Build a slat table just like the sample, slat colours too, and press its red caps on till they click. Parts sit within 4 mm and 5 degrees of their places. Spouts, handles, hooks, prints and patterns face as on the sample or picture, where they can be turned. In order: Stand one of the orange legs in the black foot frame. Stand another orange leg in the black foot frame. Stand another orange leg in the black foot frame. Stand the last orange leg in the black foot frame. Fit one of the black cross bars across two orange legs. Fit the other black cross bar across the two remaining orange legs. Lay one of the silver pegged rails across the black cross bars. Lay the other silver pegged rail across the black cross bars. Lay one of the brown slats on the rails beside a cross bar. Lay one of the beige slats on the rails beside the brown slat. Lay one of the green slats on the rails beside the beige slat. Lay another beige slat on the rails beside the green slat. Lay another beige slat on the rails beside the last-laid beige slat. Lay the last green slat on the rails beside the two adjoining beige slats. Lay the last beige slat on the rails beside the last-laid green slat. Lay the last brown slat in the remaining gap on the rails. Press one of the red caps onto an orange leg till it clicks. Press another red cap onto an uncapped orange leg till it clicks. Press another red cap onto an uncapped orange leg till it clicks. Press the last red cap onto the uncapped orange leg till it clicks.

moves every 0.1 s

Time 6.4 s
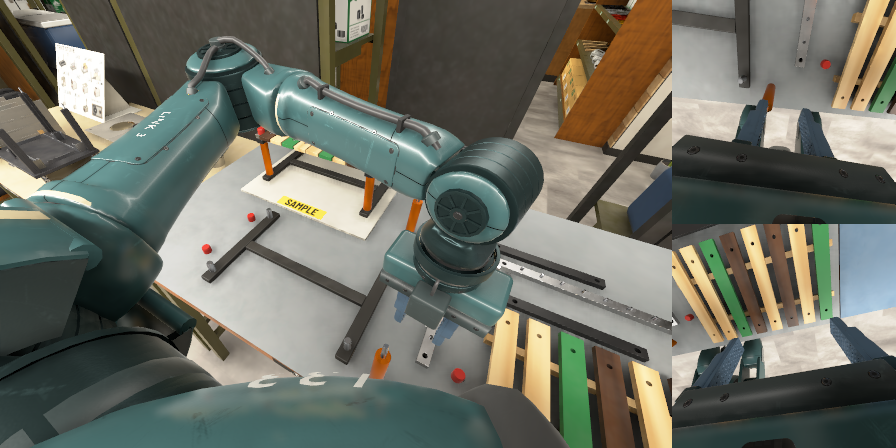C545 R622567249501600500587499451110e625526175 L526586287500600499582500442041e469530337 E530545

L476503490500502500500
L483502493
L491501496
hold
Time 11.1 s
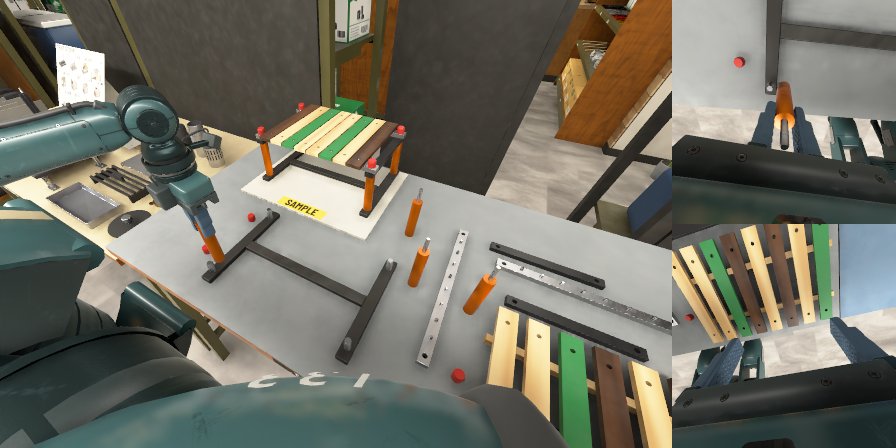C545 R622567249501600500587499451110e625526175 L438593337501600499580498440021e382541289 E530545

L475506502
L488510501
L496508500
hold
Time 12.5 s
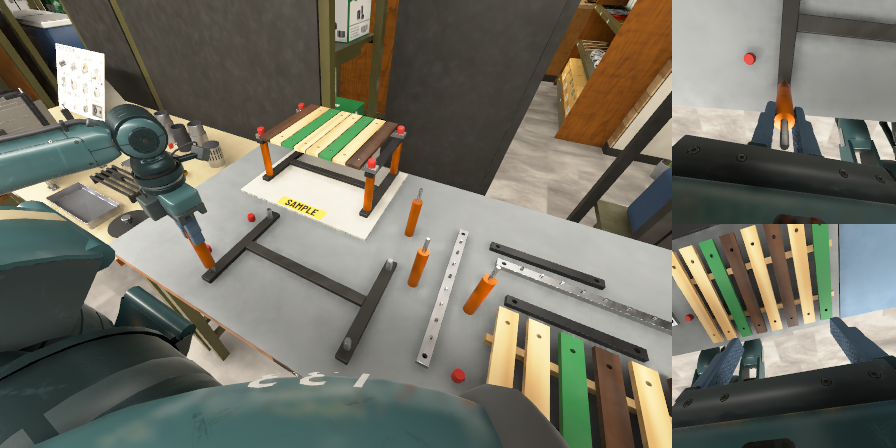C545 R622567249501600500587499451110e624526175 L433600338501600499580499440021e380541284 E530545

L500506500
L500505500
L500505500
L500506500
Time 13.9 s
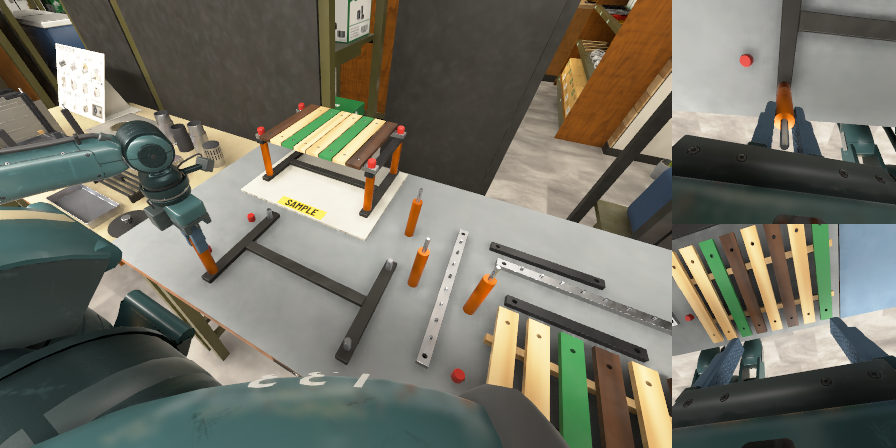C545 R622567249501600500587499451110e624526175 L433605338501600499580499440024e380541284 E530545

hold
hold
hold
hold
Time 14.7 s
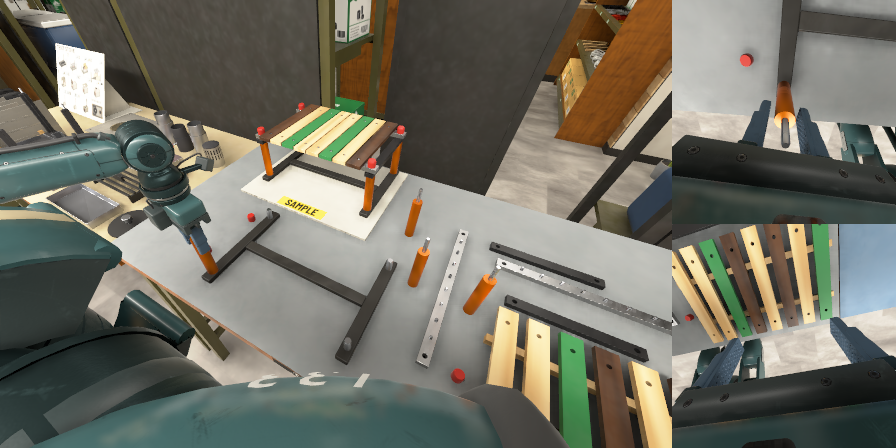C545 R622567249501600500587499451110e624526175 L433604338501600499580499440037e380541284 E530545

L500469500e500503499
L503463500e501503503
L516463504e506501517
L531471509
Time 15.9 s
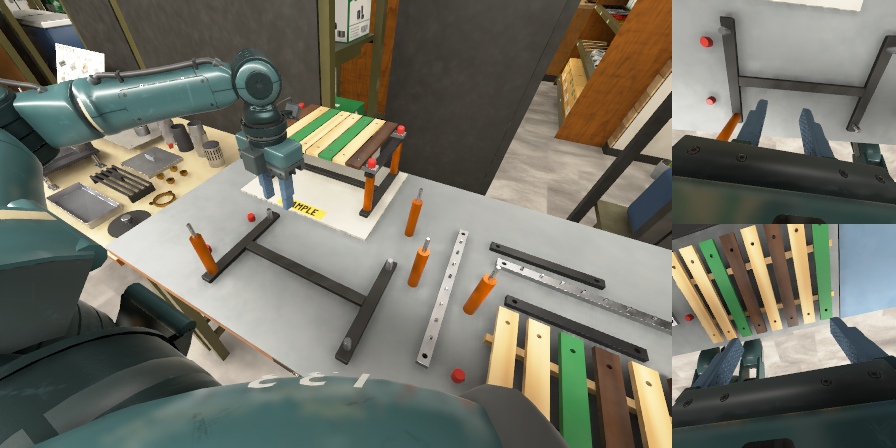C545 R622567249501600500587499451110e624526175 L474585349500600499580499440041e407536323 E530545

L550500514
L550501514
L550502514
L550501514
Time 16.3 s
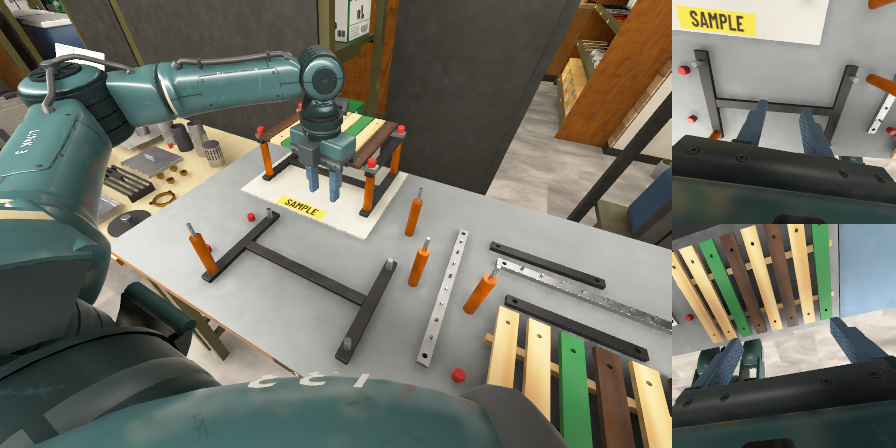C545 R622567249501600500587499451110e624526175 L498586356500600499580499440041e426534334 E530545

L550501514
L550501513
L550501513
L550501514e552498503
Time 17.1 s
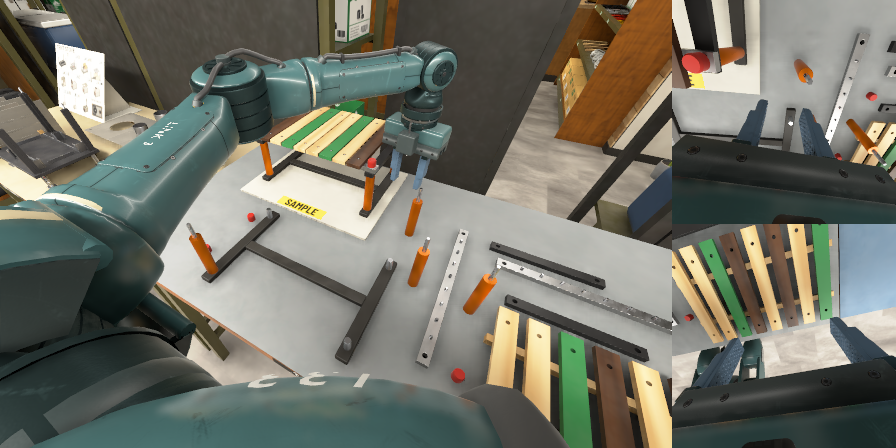C545 R622567249501600500587499451110e624526175 L540587368500600499580499440041e471534337 E530545

L526501508
L518500506500500500500
L509500504
hold
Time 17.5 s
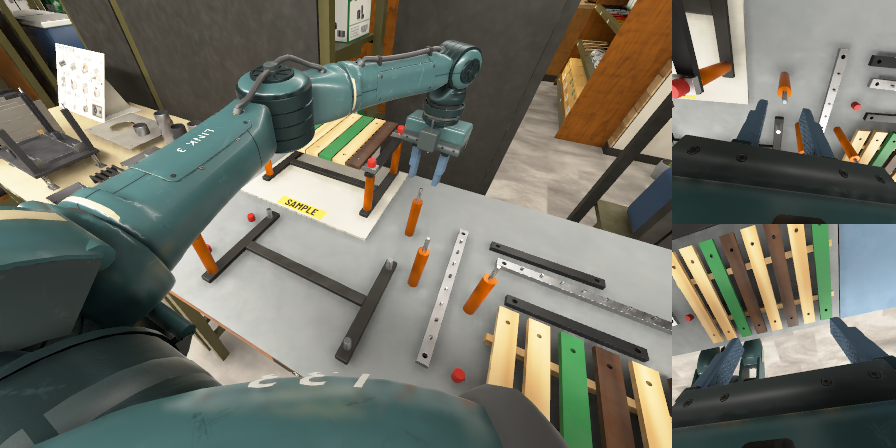C545 R622567249501600500587499451110e624526175 L549587370500600499580499440041e483535333 E530545

hold
hold
L500500500
L500502500
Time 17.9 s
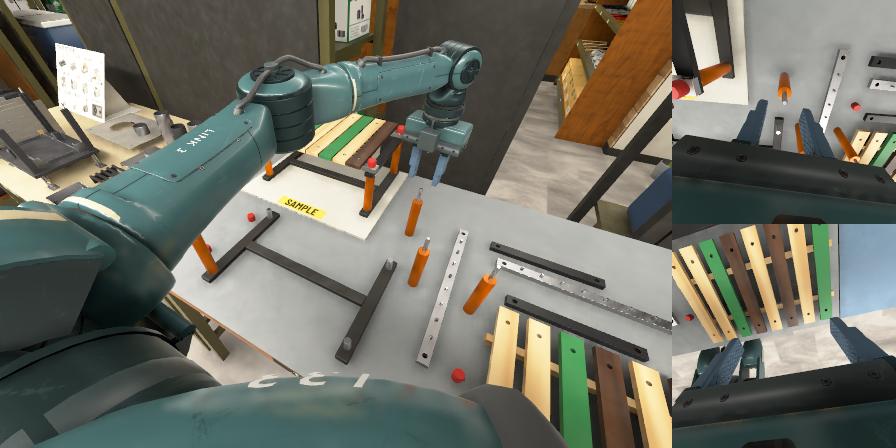C545 R622567249501600500587499451110e624526175 L549587370501600499580499440041e483535333 E530545

L500510500
L500520499
L500529499
L500534499
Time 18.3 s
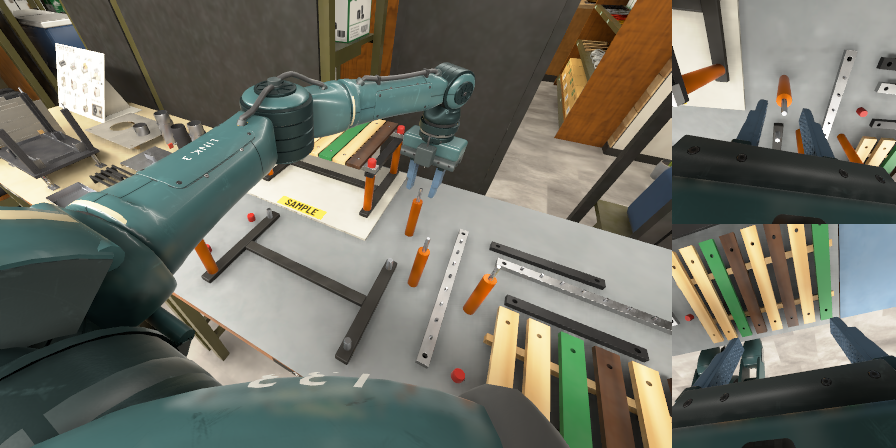C545 R622567249501600500587499451110e624526175 L549597370501600499580499440041e483539334 E530545

L500532500e500513499
L500527500
L500519500
L500514500
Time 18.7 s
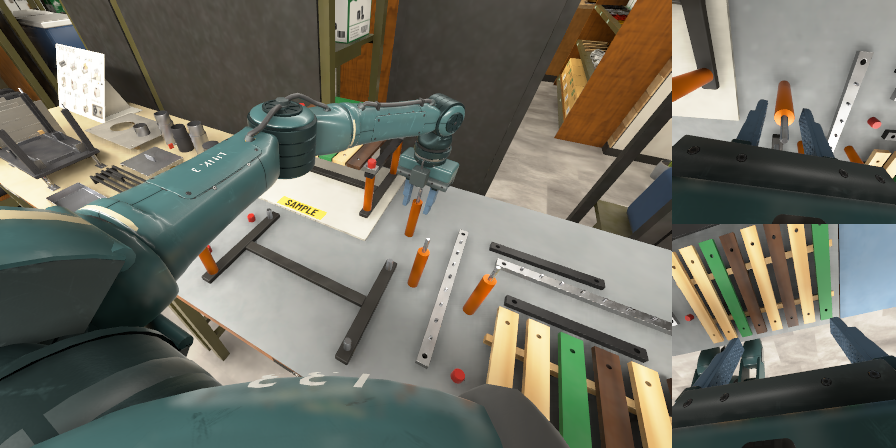C545 R622567249501600500587499451110e624526175 L549607370501600499580499440041e484544333 E530545

L500507500
hold
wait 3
L500500500500500500460
hold
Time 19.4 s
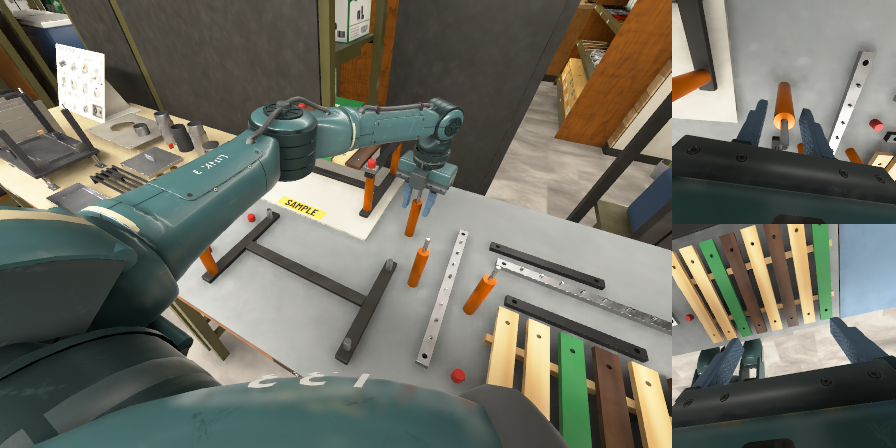C545 R622567249501600500587499451110e624526175 L549609370501600499580499440041e484545333 E530545

hold
hold
hold
hold
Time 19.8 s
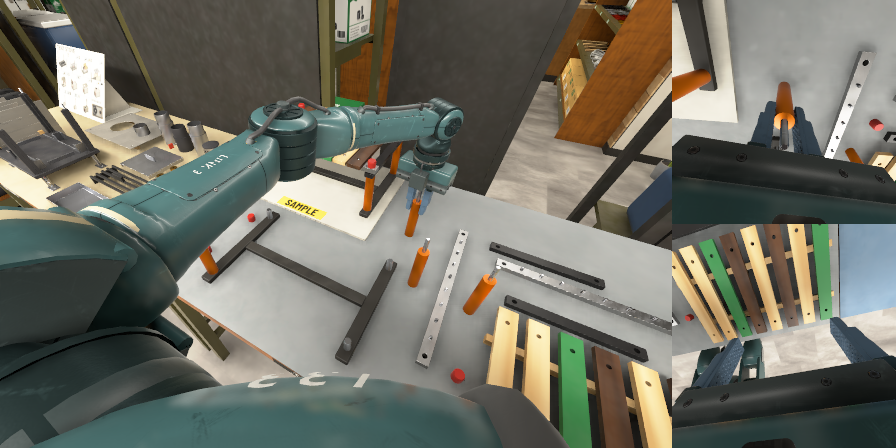C545 R622567249501600500587499451110e624526175 L549609370501600499580499440021e484545333 E530545

hold
hold
L500491500
L498481500
L487477498
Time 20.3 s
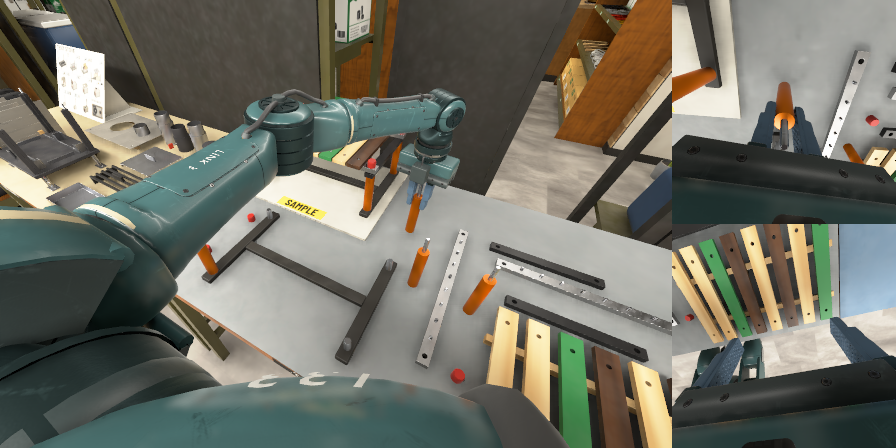C545 R622567249501600500587499451110e624526175 L548603370501600499580499440021e483544334 E530545

L473480496
L460485496e450489514
L453492495e446492510
L449496496e445495506
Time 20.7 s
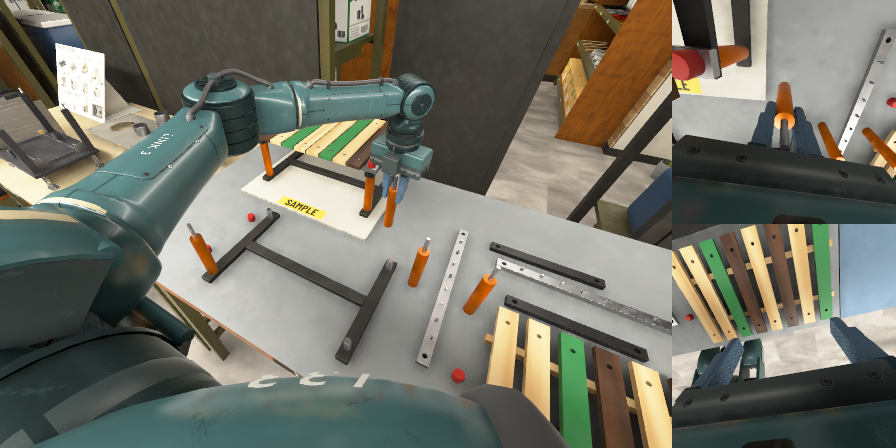C545 R622567249501600500587499451110e624526175 L531598368501600500580499440021e464539338 E530545

L447497498e446497502
L448496500e449498498
L449495502e453497495
L449496504500500500500e454498492
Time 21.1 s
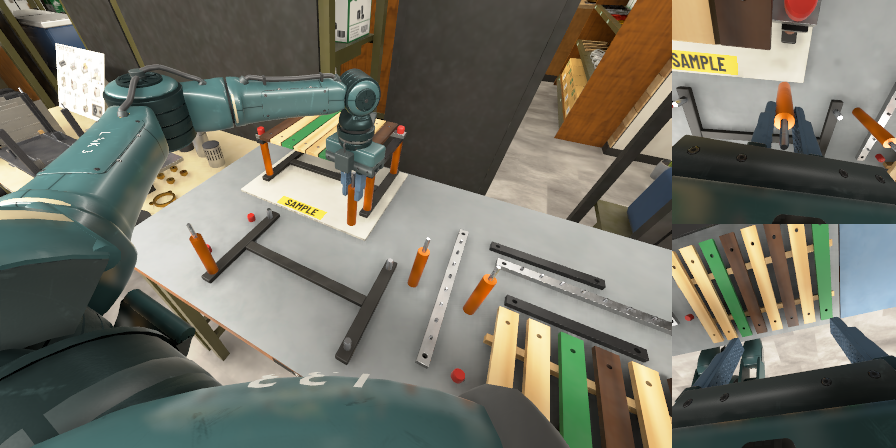C545 R622567249501600500587499451110e624526175 L508596368501600499580499440021e441538338 E530545

L449496506e457499490
L448496508e460500488
L448496510e463498486
L449496512
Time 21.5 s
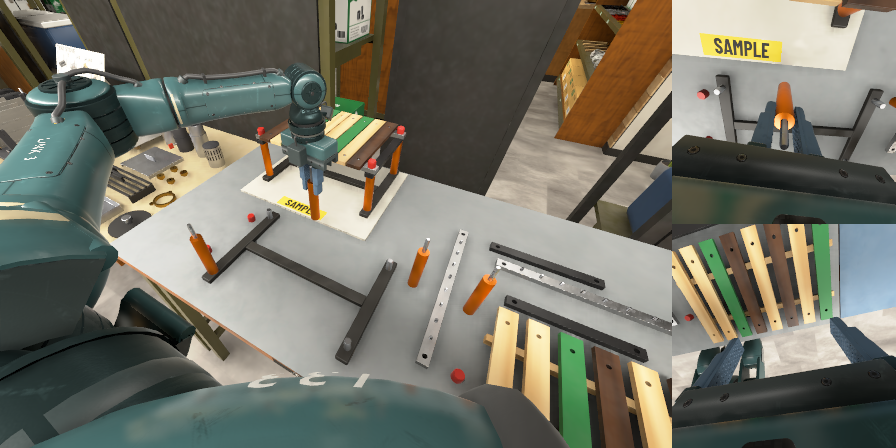C545 R622567249501600500587499451110e625526175 L486595372501600500580499440021e423537332 E530545

L451496513
L452496515
L453497516
L458499516
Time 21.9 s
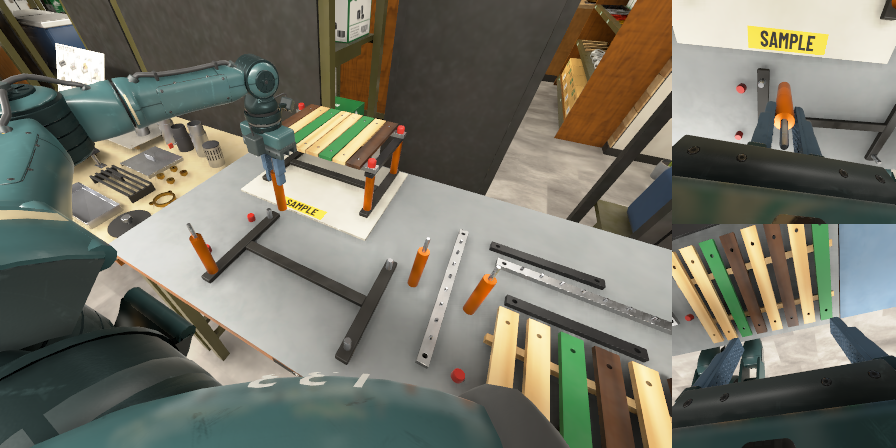C545 R622567249501600500587499451110e624526175 L465593378502600500580498440021e411538326 E530545

L466501514500500501500
L479506509
L490510505
L497508502
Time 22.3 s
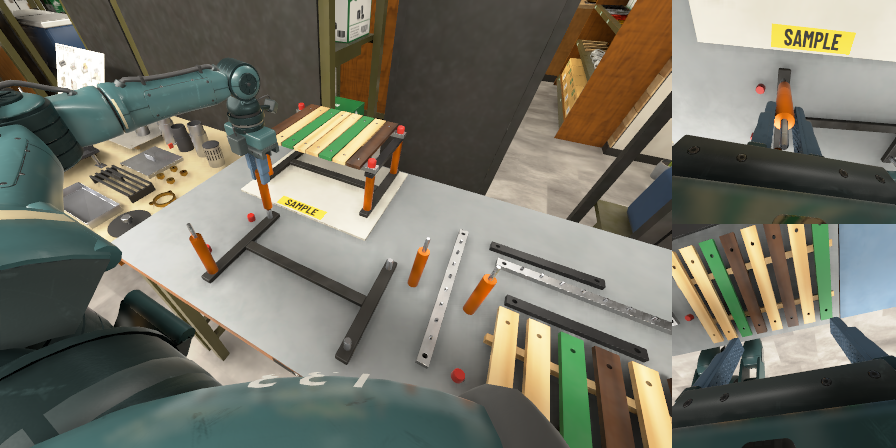C545 R622567249501600500587499451110e624526175 L457596382501600499580499440021e408539324 E530545

hold
hold
L500500500
L500501500
L500502500
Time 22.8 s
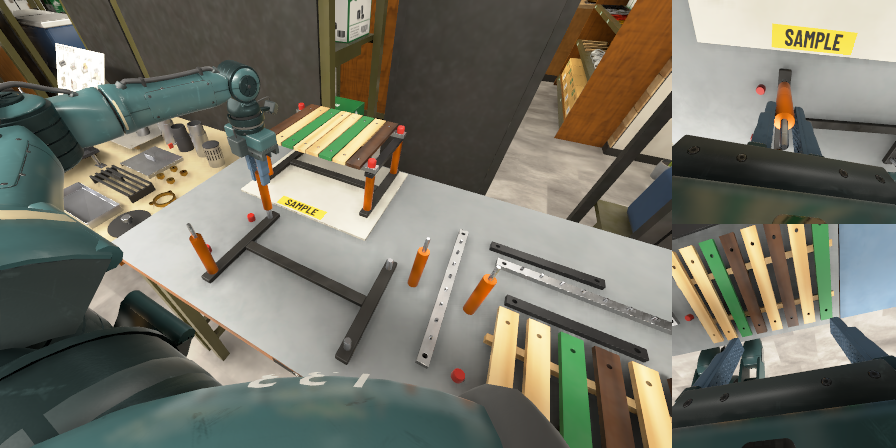C545 R622567249501600500587499451110e624526175 L457597382501600500580499440021e408539324 E530545

L500504500
L500505500
L500505499
L500506499
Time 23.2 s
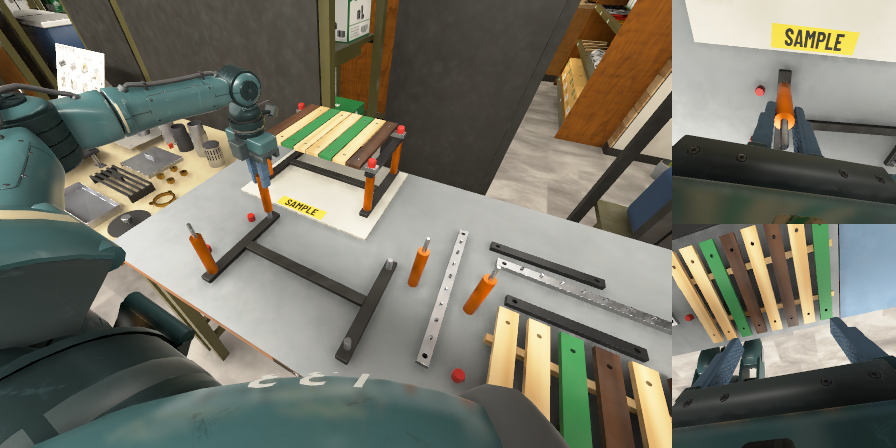C545 R622567249501600500587499451110e624526175 L457599382501600500580499440021e408540324 E530545

L500506500
L500506500
L500505500
L500505500
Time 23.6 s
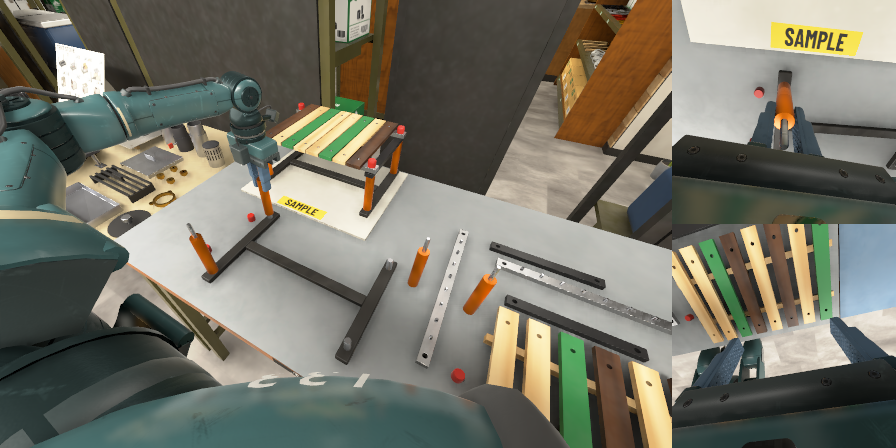C545 R622567249501600500587499451110e624526175 L457601382501600500580499440021e408540324 E530545

L500506500
L500506500e501498502
L500505500
L500505500
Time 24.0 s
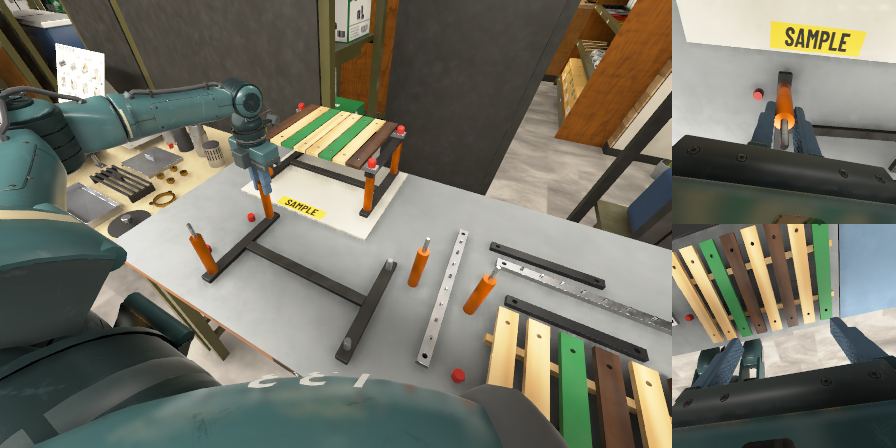C545 R622567249501600500587499451110e624526175 L457604382501600500580499440021e409540324 E530545

L500506500
hold
hold
L500500500500500500512
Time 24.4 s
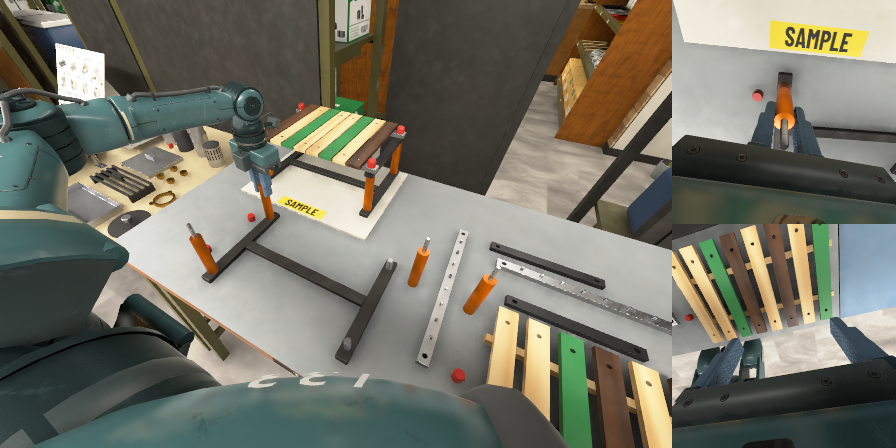C545 R622567249501600500587499451110e624526175 L457605382501600500580499440021e409541324 E530545

hold
hold
hold
hold
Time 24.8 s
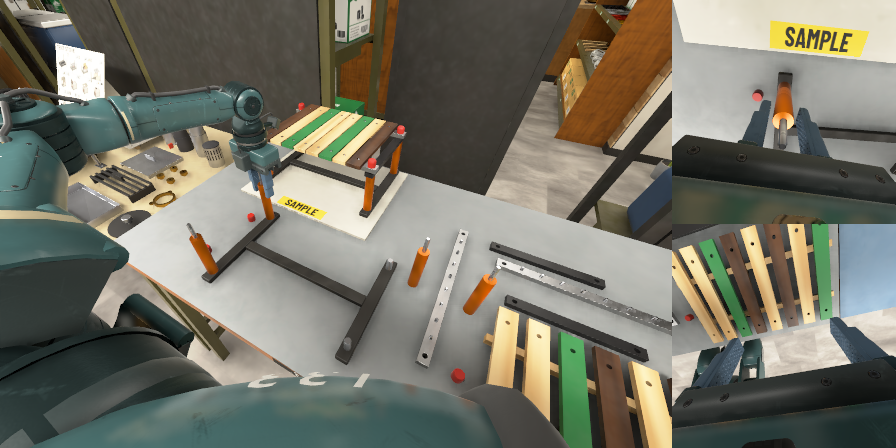C545 R622567249501600500587499451110e624526175 L457605382501600500580499440033e409541324 E530545

hold
hold
hold
L500491500500500500508
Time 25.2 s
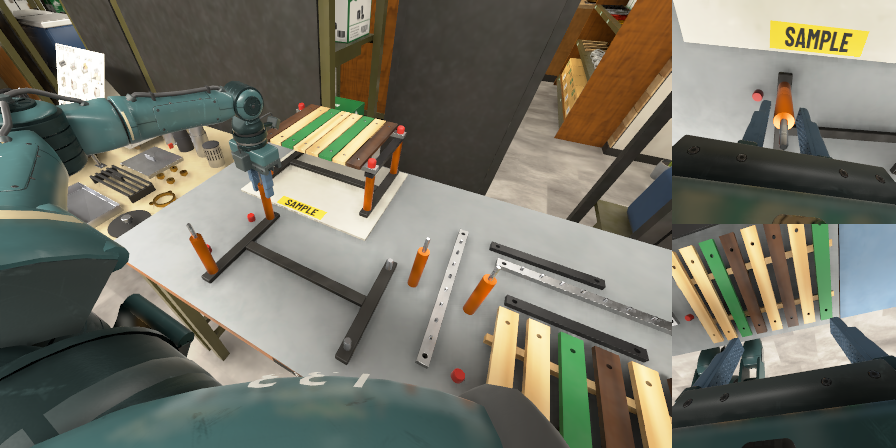C545 R622567249501600500587499451110e624526175 L457605382501600500580499440033e409541324 E530545

L500480500
L501468499
L503461498
L515463492
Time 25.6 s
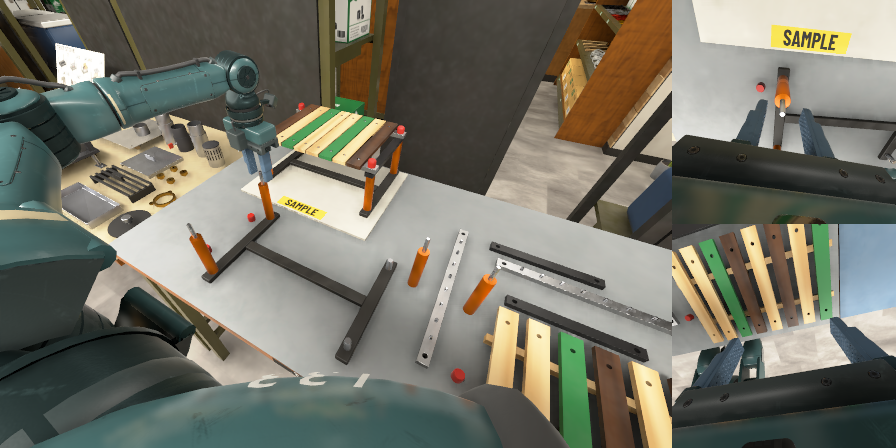C545 R622567249501600500587499451110e625526175 L458591381501600500580499440041e408538324 E530545

L528472484500501500500
L539484478500502500500e511492507
L544495476500502500500
L545501475499502500500
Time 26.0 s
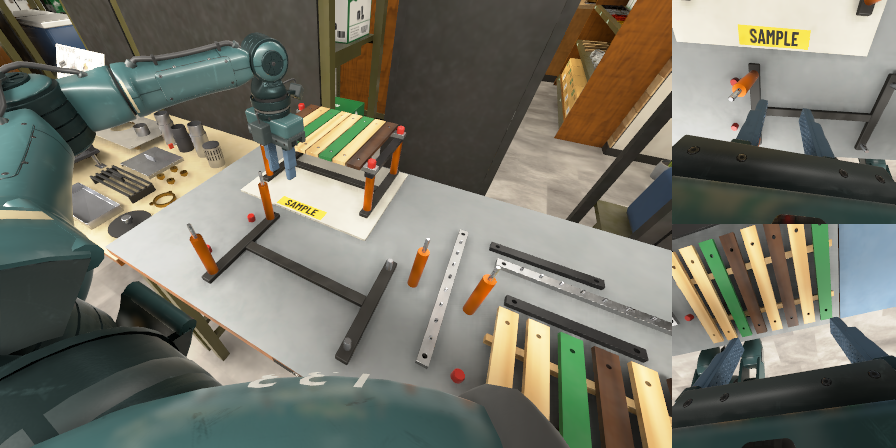C545 R622567249501600500587499451110e624526175 L475585372501600500579499438041e413535327 E530545

L545502474499502500500
L546502474500502500500
L546502474500502500500e526496512
L546502474500502499500e529496512
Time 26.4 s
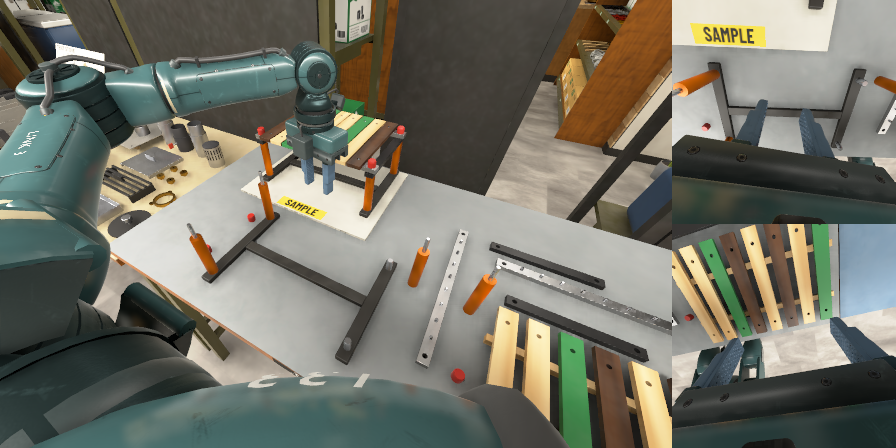C545 R622567249501600500587499451110e624526175 L495586360500600500577500436041e423534332 E530545

L545501474500502499500e530498511
L545501474500502500500e535499511
L546502474499502500500e539498510
L546502474499502500500e540498508
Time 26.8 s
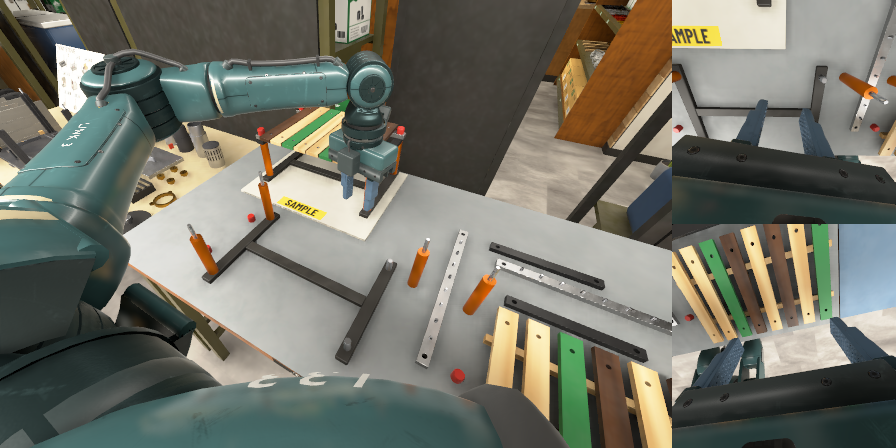C545 R622567249501600500587499451110e624526175 L515587349500600499575499434041e438534337 E530545

L546502474500502499500e540497505
L545501474500502499500
L543501475500502500500
L539500478500502500500
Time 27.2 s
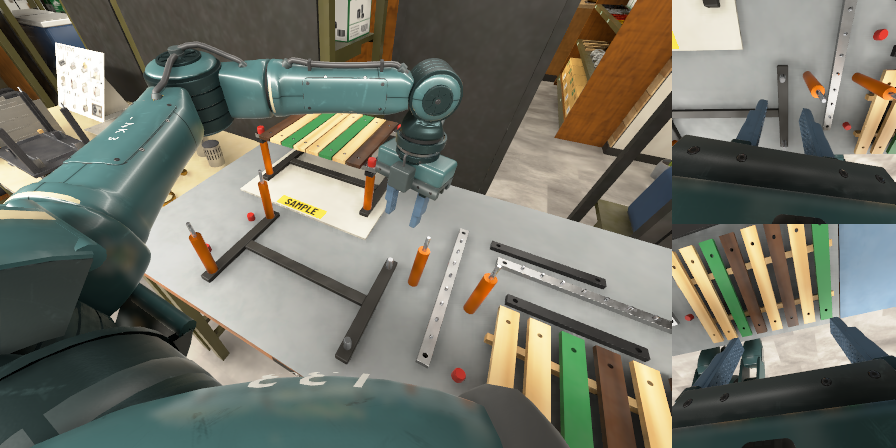C545 R622566249501600500587499451110e624525175 L534586338500600499573500431041e456532339 E530545

L533501481
L525501486500501499500
L518501490
L509501495
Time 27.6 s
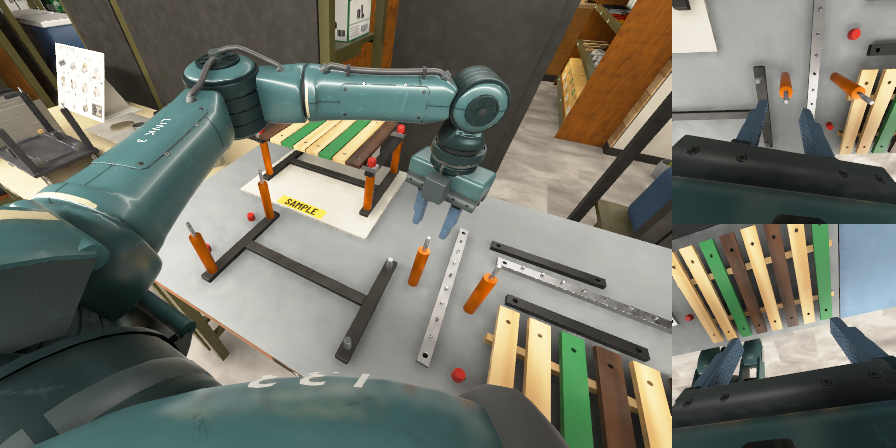C545 R622566249501600500587499451110e624525175 L544587332500600499572499431041e468532338 E530545

hold
hold
hold
hold
L500510500
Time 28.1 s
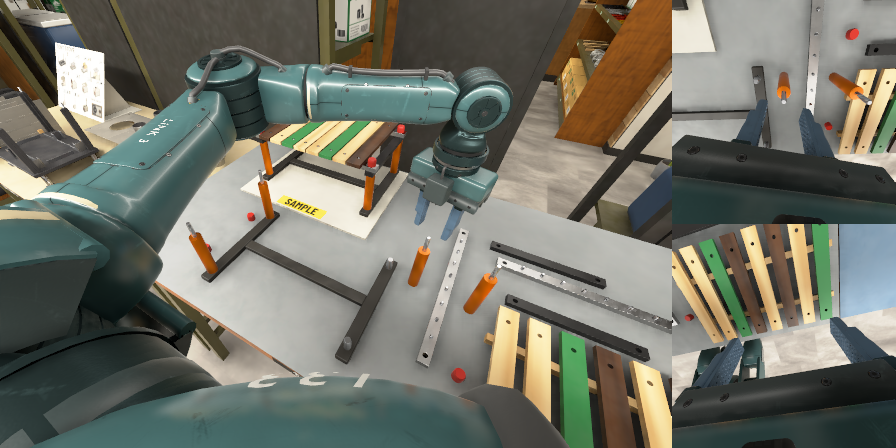C545 R622566249501600500587499451110e624525175 L544587332500600499572499431041e468533338 E530545

L500521500
L500530501e500512501
L500533500500501500500e501514501
L500531500e501513500
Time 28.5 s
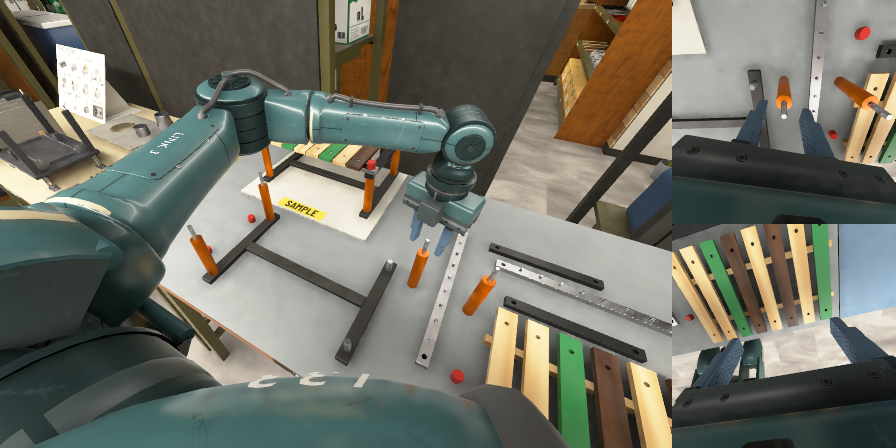C545 R622568249501600500587499451110e625526175 L544600332500600499572499430041e468539338 E530545

L500527500
L500519500
L500514500
L500507500
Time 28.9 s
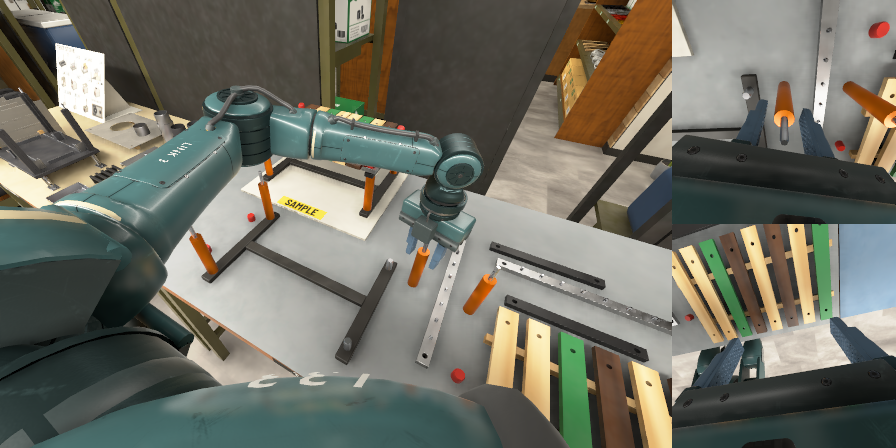C545 R622567249501600500587499451110e625526175 L544608332500600499572499430041e469543338 E530545

hold
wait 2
L500500500
L500500500500500500460
hold
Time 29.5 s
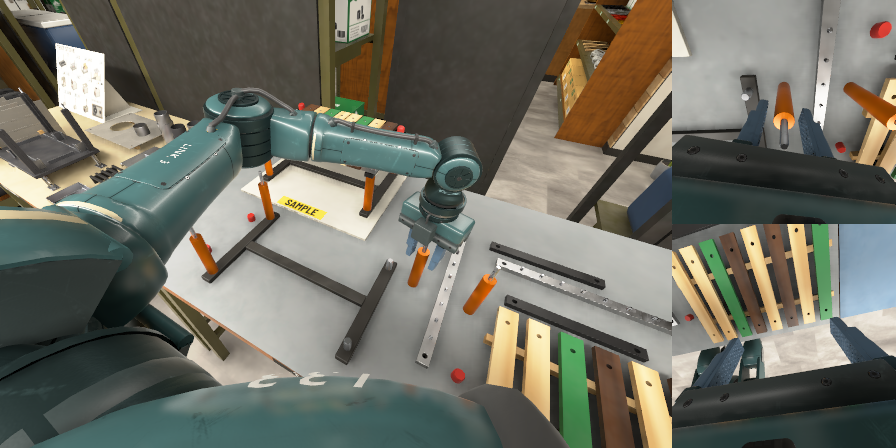C545 R622567249501600500587499451110e624526175 L544608332500600499572499430035e469543338 E530545

hold
hold
hold
hold
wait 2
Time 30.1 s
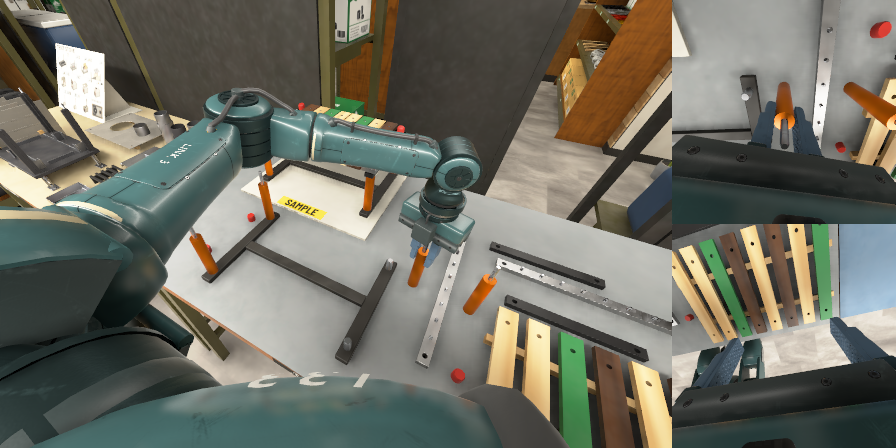C545 R622567249501600500587499451110e624526175 L544608332500600499572499430021e469543338 E530545

L500490500
L499479501
L492469505
L482466510
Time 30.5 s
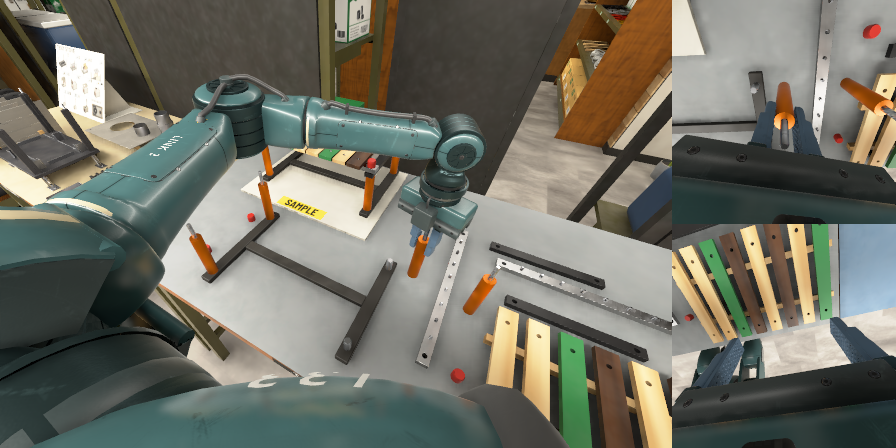C545 R622567249501600500587499451110e624526175 L541599334500600499571499430021e467540338 E530545

L474473515
L472487517e472490502
L479501513
L489509507
